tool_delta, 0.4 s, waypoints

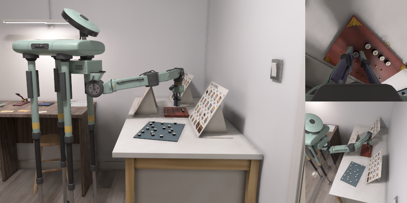R 198 399 2016, 0 100 0, 62 0 -79, 16. Base. Camera 462, 0 19 98, 100 -1 0

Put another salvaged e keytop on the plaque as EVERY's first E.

R500500505500500499493 B500500500
